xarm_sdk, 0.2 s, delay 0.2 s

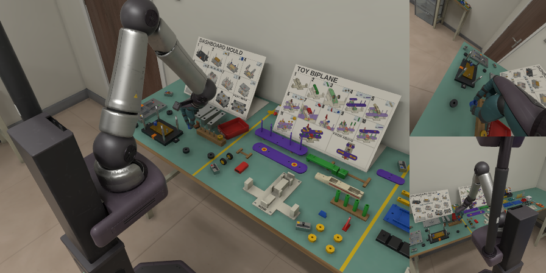R 450 141 152, 0 2 -100, 22 97 2, 3, tips 16 34 124, 16 58 126, 7 45 63, -10 43 56, -22 41 50. Base. Camera -234 -682 941, 53 57 -63, 69 -72 -8
arm.set_servo_cartesian([450.2, 140.5, 152.4, 178.6, -0.2, 167.1])
arm.set_gripper_position(27)
arm.move_thumb(15.9, 33.5, 124.1)
arm.move_index(16.0, 58.3, 126.1)
arm.move_middle(6.7, 44.9, 62.8)
arm.move_ring(-10.0, 43.2, 55.8)
arm.move_little(-21.9, 41.4, 50.5)
base.move(0.0, 0.0, 0.0)

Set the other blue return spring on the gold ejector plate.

arm.set_servo_cartesian([452.7, 276.7, 145.9, 178.4, -0.2, 187.3])
arm.set_gripper_position(0)
arm.move_thumb(16.9, 43.5, 121.1)
arm.move_index(18.0, 45.3, 121.1)
arm.move_middle(6.7, 45.0, 62.8)
arm.move_ring(-10.2, 43.4, 55.7)
arm.move_little(-21.5, 41.4, 50.4)
